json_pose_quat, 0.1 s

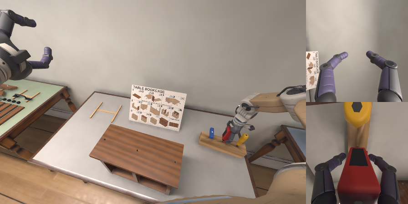R 303 -602 140, 0 0 -100, -75 66 0, 56, tips 0 -37 146, 0 36 147. L 511 130 723, 97 -24 -1, 1 1 100, 47, tips 0 32 146, 0 -31 146. Base. Head -20 44. Camera 92 -31 822, 67 -25 -70, -34 -94 0
{"right": {"position": [0.303, -0.602, 0.140], "rotation": [0.000, -0.414, 0.910, 0.000], "gripper": 0.056, "thumb": [0.000, -0.037, 0.146], "index": [0.000, 0.036, 0.147]}, "left": {"position": [0.511, 0.130, 0.723], "rotation": [0.557, 0.556, 0.443, 0.429], "gripper": 0.047, "thumb": [0.000, 0.032, 0.146], "index": [0.000, -0.031, 0.146]}, "base": [0.000, 0.000, 0.000], "head": [-0.350, 0.768]}

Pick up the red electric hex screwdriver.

{"right": {"gripper": 0.047, "thumb": [0.000, -0.032, 0.146], "index": [0.000, 0.031, 0.147]}, "left": {"rotation": [0.557, 0.555, 0.444, 0.429], "gripper": 0.046}}
